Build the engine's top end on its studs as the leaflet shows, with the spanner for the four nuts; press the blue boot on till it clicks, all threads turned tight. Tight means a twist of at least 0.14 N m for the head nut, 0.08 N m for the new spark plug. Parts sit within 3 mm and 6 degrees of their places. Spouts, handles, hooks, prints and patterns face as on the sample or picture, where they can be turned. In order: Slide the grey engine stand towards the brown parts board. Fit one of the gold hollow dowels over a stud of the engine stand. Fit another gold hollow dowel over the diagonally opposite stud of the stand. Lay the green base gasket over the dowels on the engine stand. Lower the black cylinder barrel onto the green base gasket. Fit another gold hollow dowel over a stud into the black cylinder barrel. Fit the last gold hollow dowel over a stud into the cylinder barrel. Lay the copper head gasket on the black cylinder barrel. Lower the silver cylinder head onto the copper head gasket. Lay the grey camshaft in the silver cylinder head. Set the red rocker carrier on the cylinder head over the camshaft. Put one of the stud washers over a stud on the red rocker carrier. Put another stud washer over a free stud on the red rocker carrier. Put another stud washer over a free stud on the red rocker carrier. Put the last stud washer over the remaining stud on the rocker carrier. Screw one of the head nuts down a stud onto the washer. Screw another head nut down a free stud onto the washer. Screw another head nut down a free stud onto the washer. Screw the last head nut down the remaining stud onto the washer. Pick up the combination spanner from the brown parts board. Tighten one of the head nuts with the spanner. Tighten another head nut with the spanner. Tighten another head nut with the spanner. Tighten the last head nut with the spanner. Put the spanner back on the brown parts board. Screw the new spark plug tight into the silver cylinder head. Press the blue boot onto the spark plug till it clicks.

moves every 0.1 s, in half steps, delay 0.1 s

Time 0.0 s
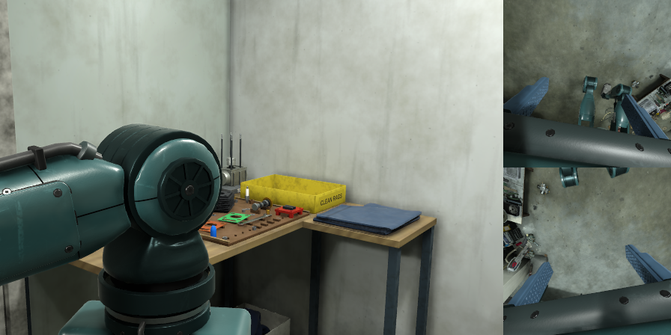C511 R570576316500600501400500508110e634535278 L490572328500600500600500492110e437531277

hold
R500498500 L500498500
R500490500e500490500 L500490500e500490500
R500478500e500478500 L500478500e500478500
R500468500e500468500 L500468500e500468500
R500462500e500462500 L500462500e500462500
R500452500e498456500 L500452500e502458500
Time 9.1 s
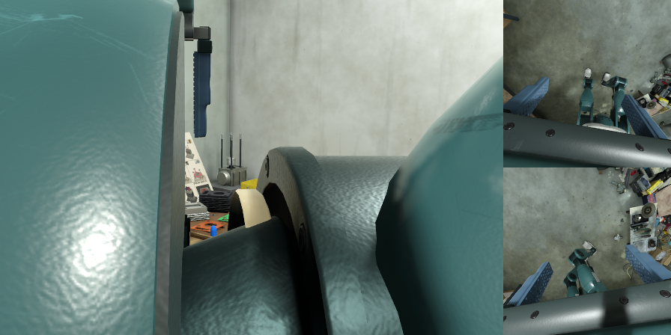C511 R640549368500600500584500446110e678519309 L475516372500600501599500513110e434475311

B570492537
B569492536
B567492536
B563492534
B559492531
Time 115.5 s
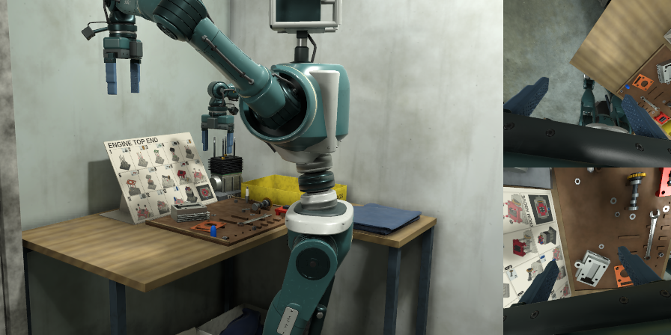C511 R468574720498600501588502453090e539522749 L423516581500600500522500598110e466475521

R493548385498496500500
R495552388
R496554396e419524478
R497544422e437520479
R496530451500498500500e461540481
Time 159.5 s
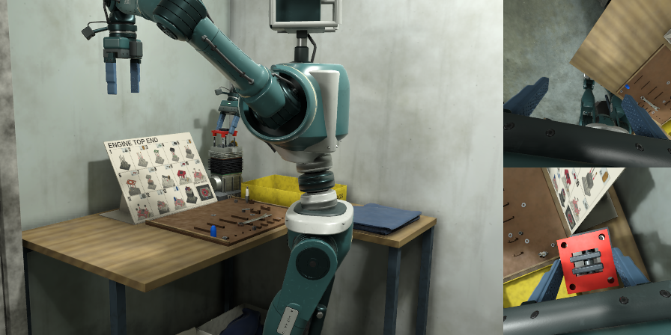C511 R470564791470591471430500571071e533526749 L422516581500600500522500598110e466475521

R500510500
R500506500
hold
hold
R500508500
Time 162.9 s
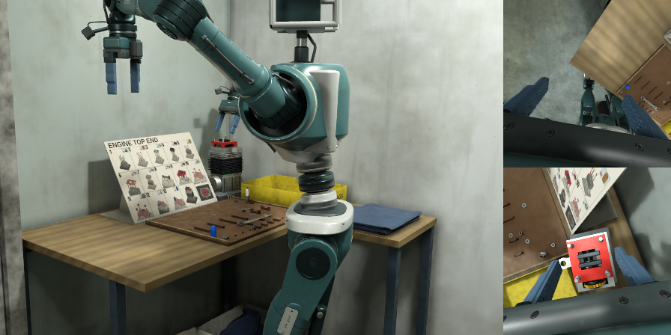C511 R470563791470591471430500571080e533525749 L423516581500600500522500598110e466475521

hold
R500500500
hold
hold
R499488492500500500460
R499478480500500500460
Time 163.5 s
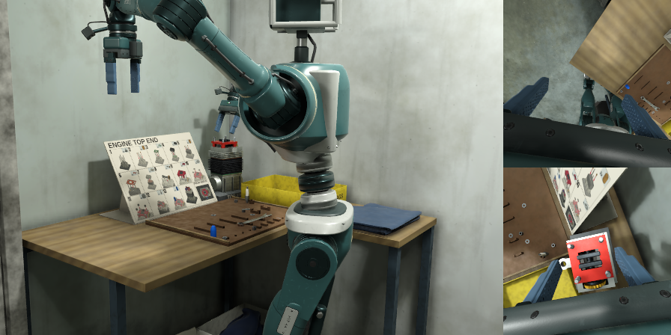C511 R470562790470591471430500571076e534525749 L422516581500600500522500598110e466475521

R498478455502500498460
R496488426503502496463
R495506402505502495500
R495520388507502493500
R494532383508504491500
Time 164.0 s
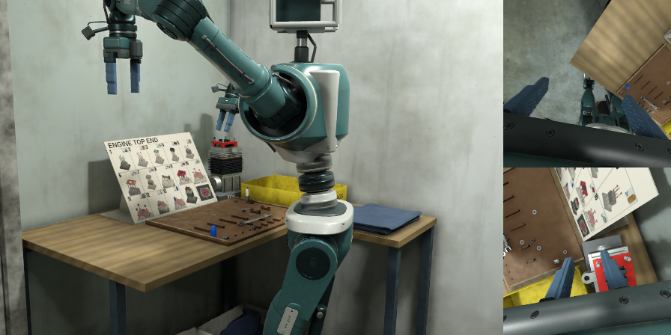C511 R469561770473593475431499572031e550522749 L423516581500600500522500598110e466475521

R494538383508504491500
R495546386508504489500
R497552390510504488500
R494556393510504488500
R494562395510504488500
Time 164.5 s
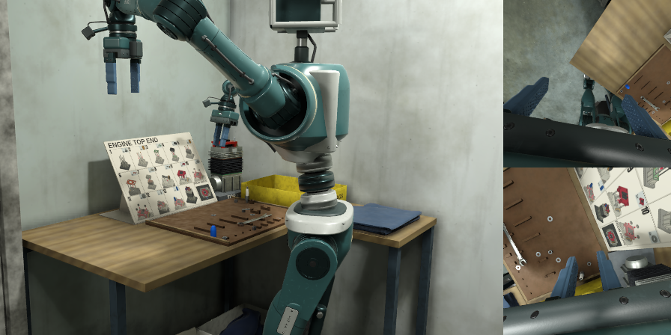C511 R468574739482597485433499575030e553521749 L423516581500600500522500598110e466475521

R495568400510504488500
R496572404508504487500e450530506
R497580410508504489500e445536501
R495584420510504490500
R498596429508504489500
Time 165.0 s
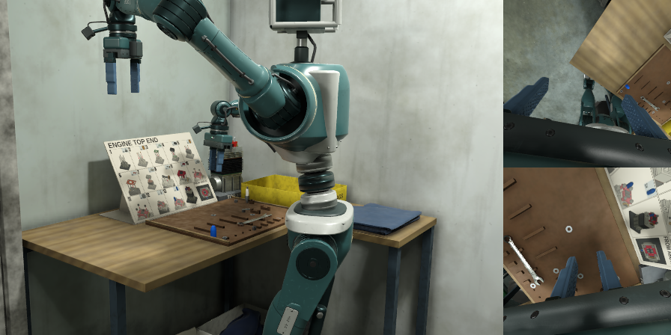C511 R467592716492599494436499577030e542528749 L423516581500600500522500598110e466475521

R498598439508502491500
R499590457505502493500
R500578476
R502560488502500498500
R501544494502500498500
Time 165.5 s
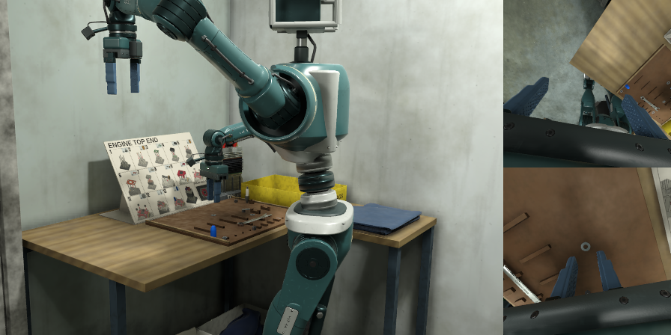C511 R467616704498600499437500578030e529542745 L422516581500600500522500598110e466475521

R500522498
R500508500
hold
hold
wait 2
R498508500500500500497
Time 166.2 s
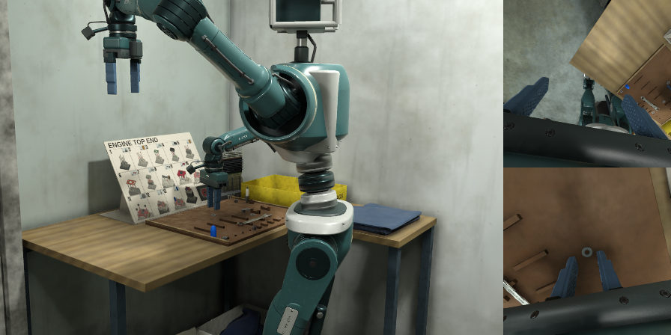C511 R467620704499600500437500578030e528545744 L422516581500600500522500598110e466475521

R498518500
R500522500
R500520500
R500518500
R500518500
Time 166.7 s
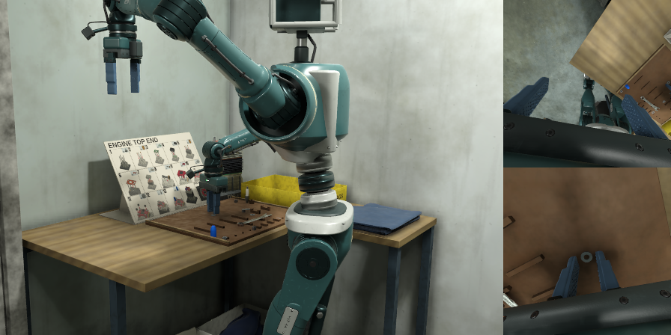C511 R466625704499600500437500578027e527547743 L423516581500600500522500598110e466475521

R500518500
R500516500
R500512500
hold
hold
R500512500500500500482
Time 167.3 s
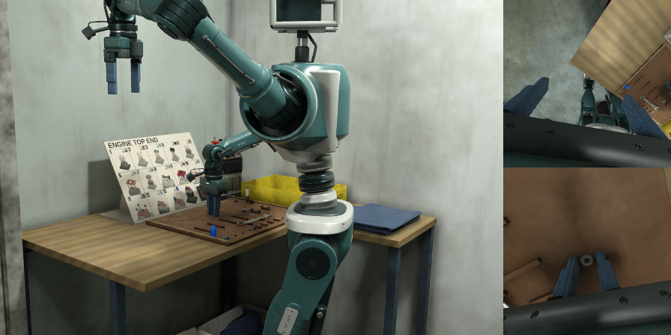C511 R466627704499600500437499578027e527548743 L423516581499600500522500598110e466475521

hold
hold
hold
hold
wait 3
R500500502
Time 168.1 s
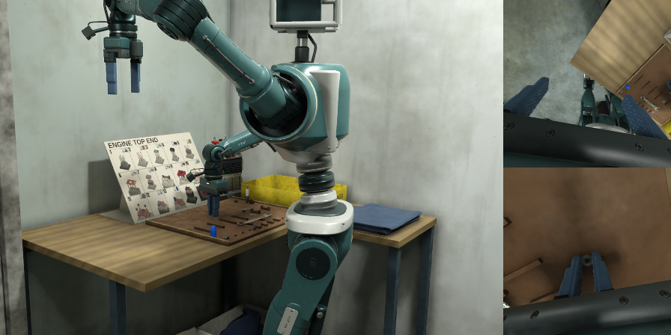C511 R466627703499600500437499578017e527548743 L423516581500600501522500598110e466475521

R500488502
R500470502
R502458502
R501454504
R501450508
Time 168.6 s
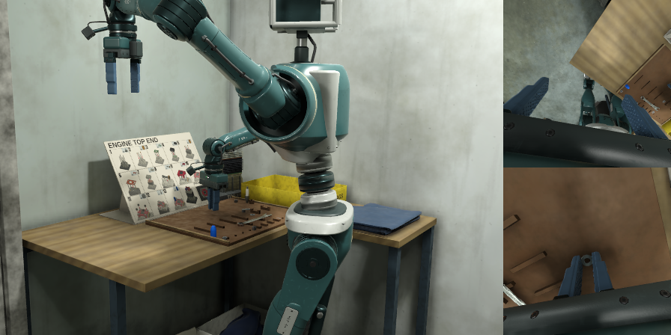C511 R467619704499600500437499578017e528545745 L423516581500600500522500598110e466475521

R498444512
R501442516
R500442522
R502446527500498500500
R501448533
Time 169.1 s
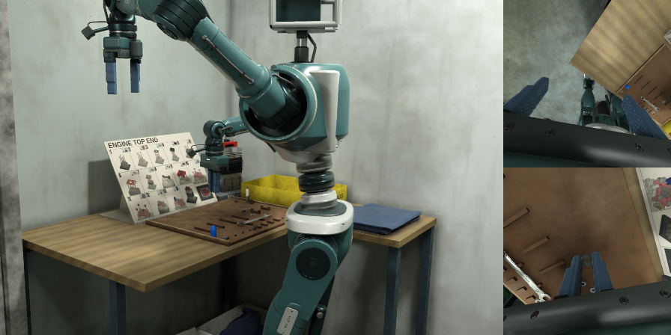C511 R467604709499600500437499578017e532538747 L423516581500600500522500598110e466475521

R502450537
R503452539
R503454541500498498500
R502456545
R502458547500498500500
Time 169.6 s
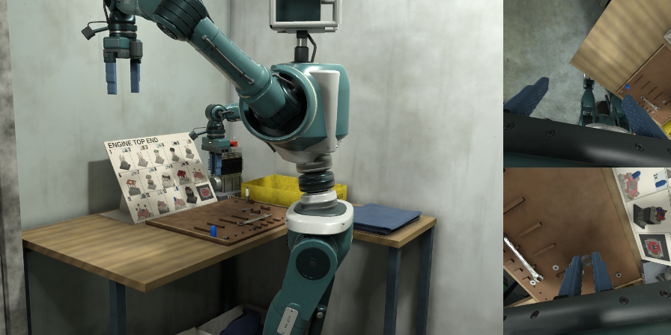C511 R467592719499600500436500577017e537533748 L423516581500600500522500598110e466475521

R502462549
R504464549500498500500
R501466551
R501466553500498500500
R503468553500498500500
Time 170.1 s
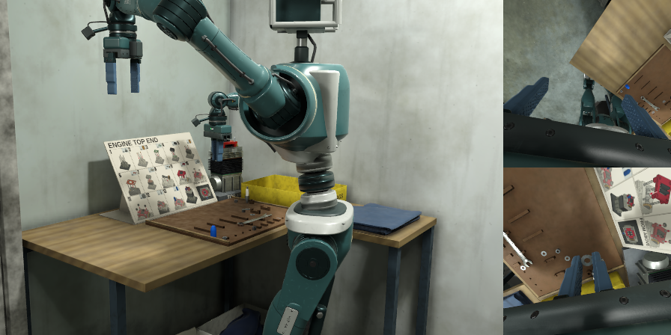C511 R468581734499600499435500576017e543527749 L422516581500600500522500598110e466475521

R505470556502498500500
R503472555
R503474555500498500500
R502476557
R502476559500498500500
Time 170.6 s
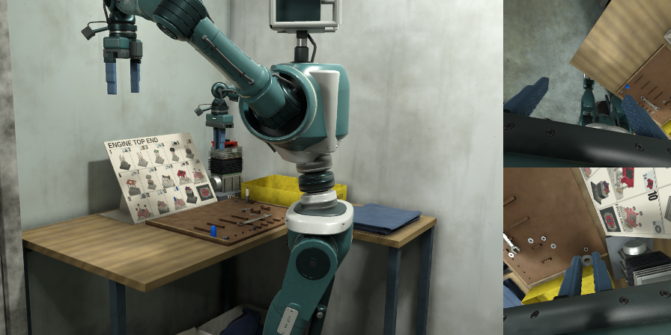C511 R469574747499600500433499575017e545525749 L422516581500600500522500598110e466475521

R502476557
R504478558502498500500
R504480560
R504482562500498500500
R502484559
